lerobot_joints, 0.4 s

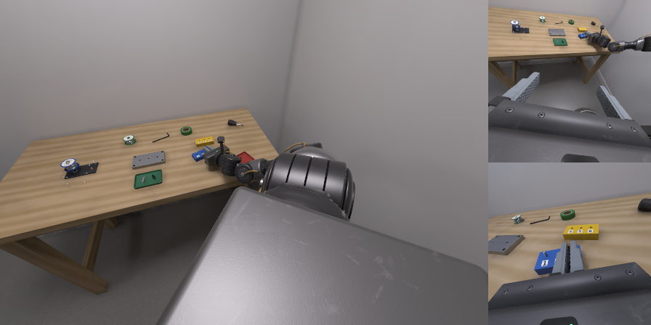R joints -7 59 -23 90 32 -28 -118, 528 -664 37, 85 -48 -23, -49 -87 0, 5. L joints 80 44 -55 140 -61 -6 -66, 425 64 318, 26 -80 -55, -95 -31 1, 110. Torso joints 745. Camera 83 -76 626, 29 -67 -69, -92 -39 0
{"right_j1.pos": -6.9, "right_j2.pos": 58.9, "right_j3.pos": -23.1, "right_j4.pos": 89.7, "right_j5.pos": 32.3, "right_j6.pos": -27.9, "right_j7.pos": -118.2, "right_grip.pos": 5, "left_j1.pos": 79.8, "left_j2.pos": 43.8, "left_j3.pos": -54.9, "left_j4.pos": 140.3, "left_j5.pos": -61.3, "left_j6.pos": -6.0, "left_j7.pos": -65.8, "left_grip.pos": 100, "t1.pos": 745.1}

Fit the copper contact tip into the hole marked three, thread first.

{"right_j1.pos": -6.7, "right_j2.pos": 58.4, "right_j3.pos": -23.3, "right_j4.pos": 89.2, "right_j5.pos": 32.4, "right_j6.pos": -27.4, "right_j7.pos": -118.4, "right_grip.pos": 0, "left_j1.pos": 79.8, "left_j2.pos": 43.8, "left_j3.pos": -54.9, "left_j4.pos": 140.3, "left_j5.pos": -61.3, "left_j6.pos": -6.0, "left_j7.pos": -65.8, "left_grip.pos": 100, "t1.pos": 745.1}
